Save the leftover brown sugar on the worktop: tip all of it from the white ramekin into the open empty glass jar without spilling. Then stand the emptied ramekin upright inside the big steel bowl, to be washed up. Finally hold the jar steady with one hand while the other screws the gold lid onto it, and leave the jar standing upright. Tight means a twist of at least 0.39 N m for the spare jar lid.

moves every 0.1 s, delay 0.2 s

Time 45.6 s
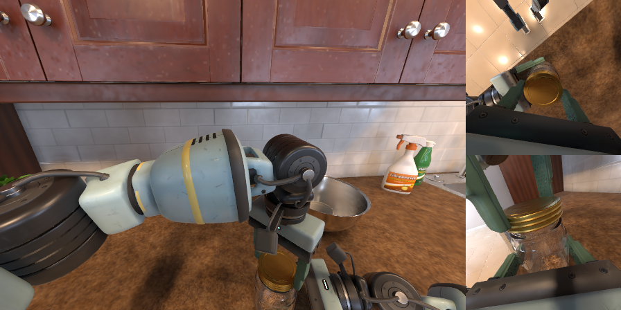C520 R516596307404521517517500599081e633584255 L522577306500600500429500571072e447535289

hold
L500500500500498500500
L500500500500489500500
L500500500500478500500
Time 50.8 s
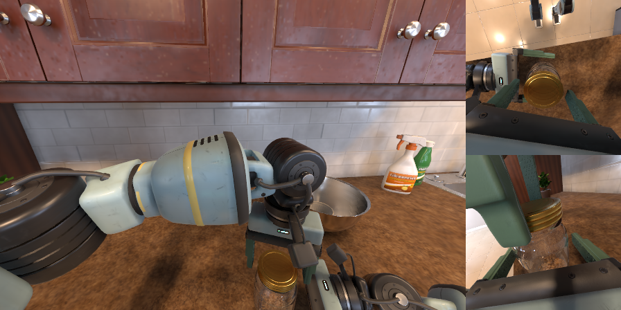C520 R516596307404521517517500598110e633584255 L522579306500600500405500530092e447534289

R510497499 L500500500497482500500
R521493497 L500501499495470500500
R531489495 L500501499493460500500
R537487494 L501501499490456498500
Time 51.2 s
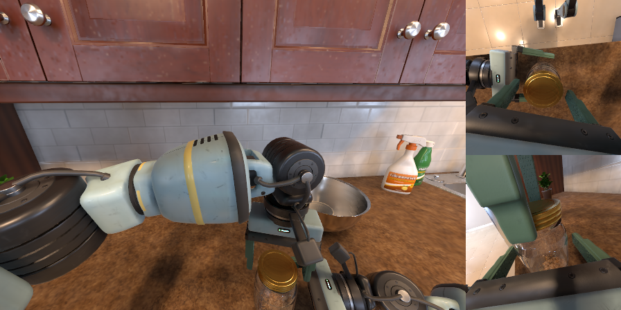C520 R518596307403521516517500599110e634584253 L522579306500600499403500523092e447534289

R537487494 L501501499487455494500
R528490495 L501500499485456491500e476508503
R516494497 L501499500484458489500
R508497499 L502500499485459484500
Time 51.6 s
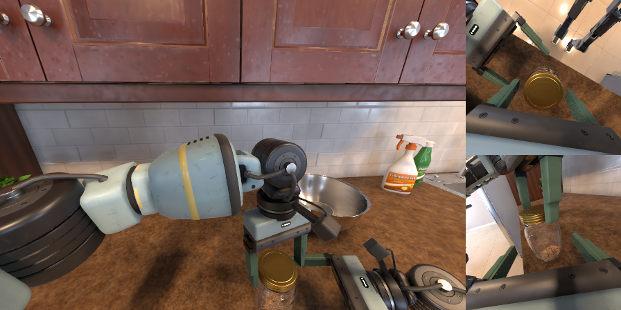C520 R531591305404521516517500599110e641573242 L522579306507599488407502464092e443537290

L503501500487460478500
L503501500489462474500
L502501501490463473500
R500500500 L501500501493471478500
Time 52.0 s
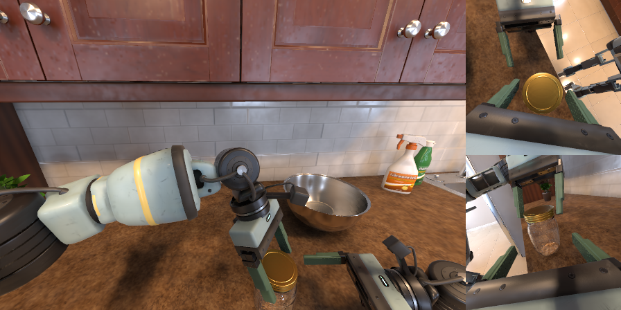C520 R538588304404521516516500599110e643568239 L523579305544588480454504411092e426543290

L501499501495481485460
L502499501497490492460
L501501500499496497460
L500501500500499499460
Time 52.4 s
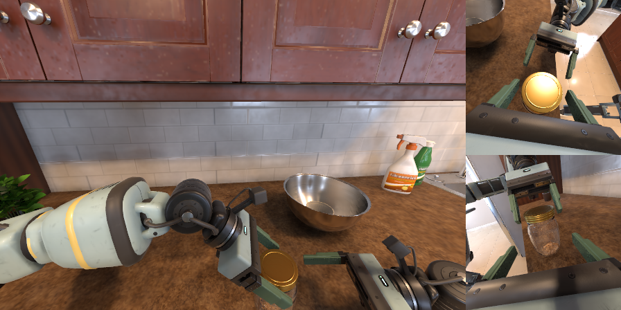C520 R538588304404521516516500599110e644568239 L524579306573568496494501400092e409553286

L500501500500500500490
L500501500500501501490
L500501500500501501490
L500501500
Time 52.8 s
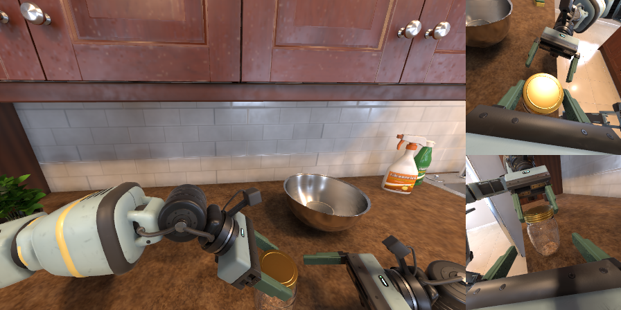C520 R538588304404521516516500599110e644568239 L524579306577564500500500400072e407553285

hold
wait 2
L500497500
L499491502500499500500
L497484515500496500500
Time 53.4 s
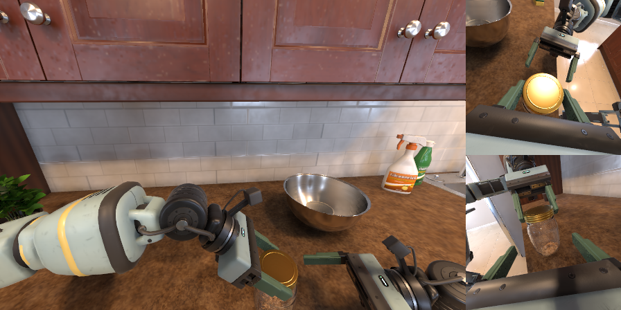C520 R538588304404521516516500599110e644568239 L524579306577564500500500400072e407553286

L494482530500491500500
L492487546501487499500e502488500
L490495556501484499500
L488499560500482500500
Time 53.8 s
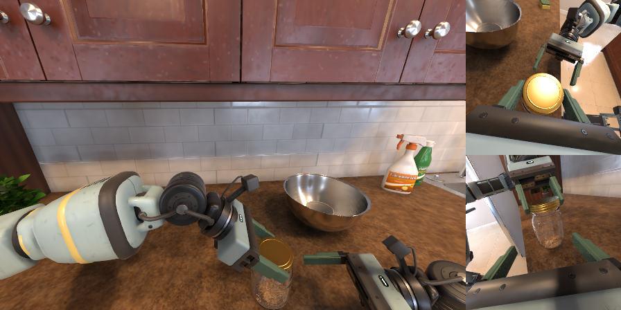C520 R538588304404521516516500599110e644568239 L523575311576565503504499400072e408550286

L487500562500482500500
L488499561500482500500
L487500561500482500500
L487499562501482500500
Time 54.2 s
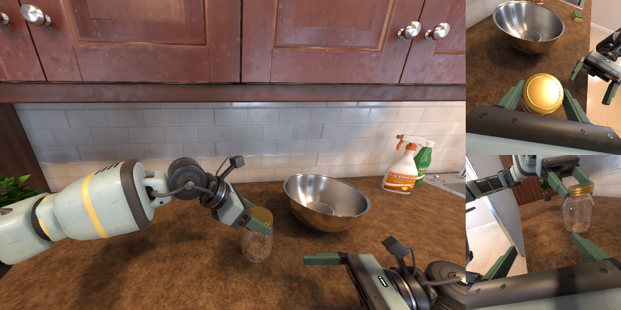C520 R538589304404521516516500599110e643569239 L518573338573564523531499405072e411548287

L487500560501482500500
L488503553501483500500
L490508544500486500500
L495513526500492500500
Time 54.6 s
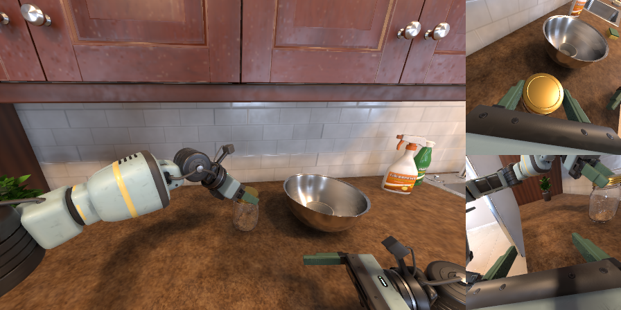C520 R538589304404521516516500599110e643569239 L512573365564565542555499416072e420548289

L499515509
L500511500
L500505499
L500504499
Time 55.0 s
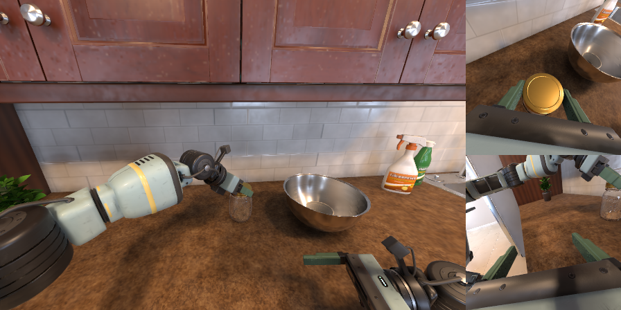C521 R538589304404521516516500599110e643568239 L510578377558565550565500424072e428550291

hold
hold
hold
L501504499500500501528
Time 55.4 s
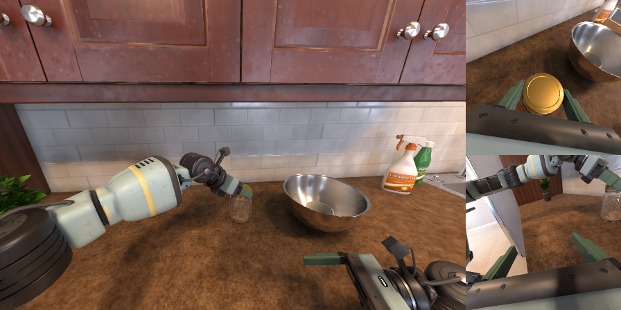C520 R538589304404521516516500599110e643569239 L509579377558564550566500424072e427550291

hold
hold
hold
hold
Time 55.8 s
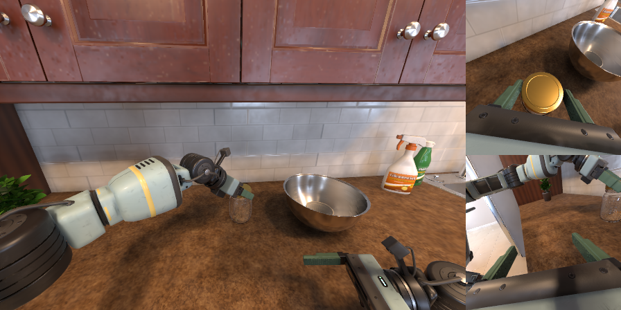C520 R538589304404521516516500599110e643569239 L510580377558564550566500424087e427550291

hold
L499500500
L497498498
L494493495
L488486488e480488496
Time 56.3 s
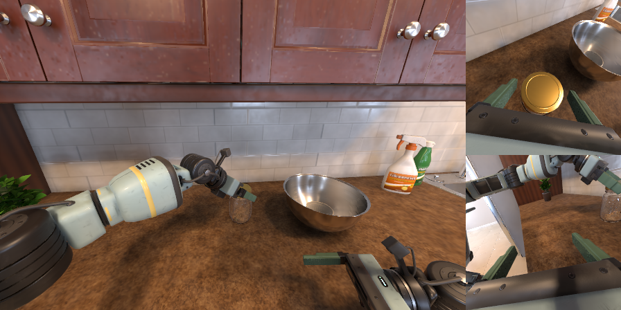C520 R538589304404521516516500599110e643569239 L510580377558564550565500424100e427550291

L483480482e472483493
L481476477
L482477475
L487485481
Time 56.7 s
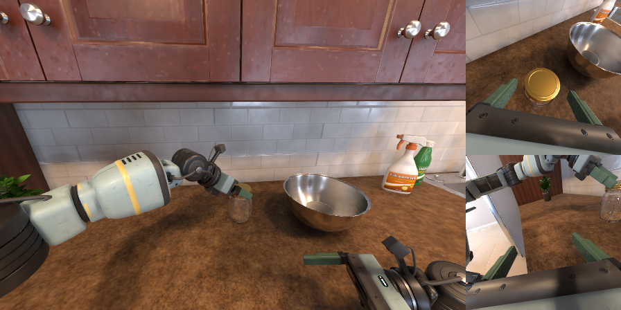C520 R538589304404521516516500599110e643568239 L505575372558564550566500425100e419546289

L493490489
L497496495
hold
L500500500
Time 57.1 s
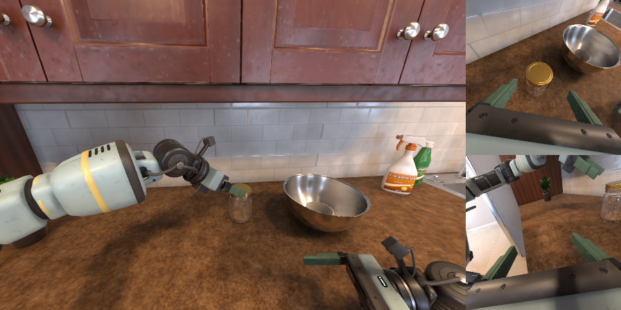C520 R538589304404521516516500599110e643569239 L499567364558564550566500425100e409541286

hold
hold
hold
hold
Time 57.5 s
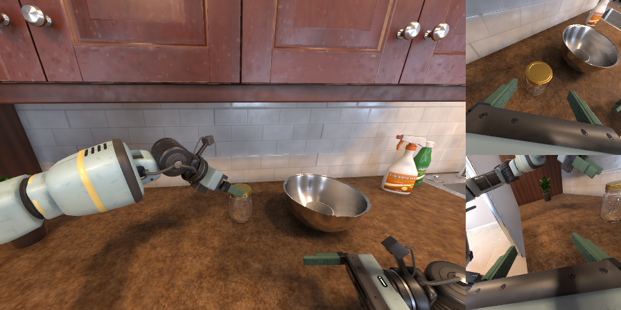C520 R538589304404521516516500599110e643569239 L499567364558564550566500424100e409541285

hold
hold
hold
hold
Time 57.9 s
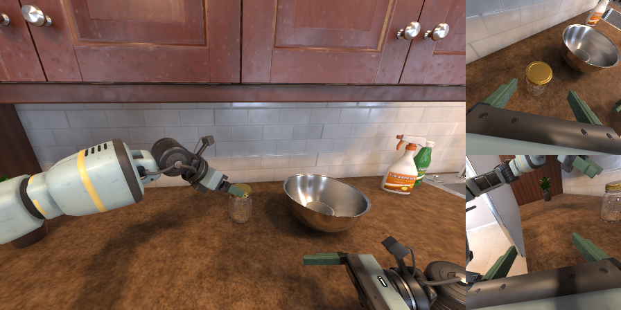C520 R538589304404521516516500599110e643569239 L499567364558564550565500424100e409541285

done
